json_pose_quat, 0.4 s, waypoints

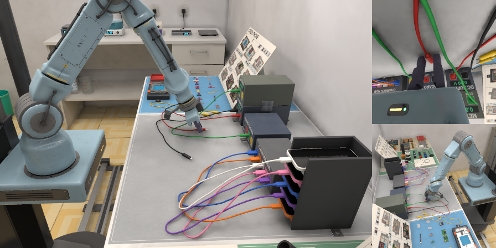R 549 151 16, 42 1 -91, -1 100 0, 17. Base. Camera 461 -761 532, 4 87 -48, 100 -4 0
{"arm": {"position": [0.549, 0.151, 0.016], "rotation": [0.215, -0.005, 0.977, 0.002], "gripper": 0.017}, "base": [0.000, 0.000, 0.000]}

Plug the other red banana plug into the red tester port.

{"arm": {"position": [0.550, 0.151, 0.014], "gripper": 0.001}}
